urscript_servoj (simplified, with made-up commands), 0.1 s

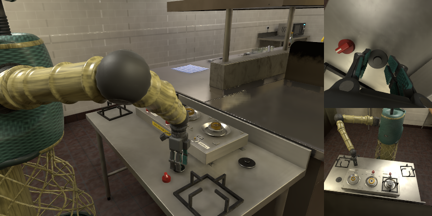R joints 112 51 41 112 -89 -56 -72, 660 -309 855, 0 0 -100, 80 60 0, 49. Torso joints 707. Base. Camera 326 -1075 1475, 30 87 -38, 94 -33 -3
servoj([1.9486, 0.8949, 0.7146, 1.9619, -1.5558, -0.9734, -1.2538])
rq_move(144)
set_torso([0.707])
set_base([0.000, 0.000, 0.0000])

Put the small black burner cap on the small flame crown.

servoj([1.9411, 0.8904, 0.7108, 1.9590, -1.5629, -0.9633, -1.2488])
set_base([0.000, 0.000, -0.0006])
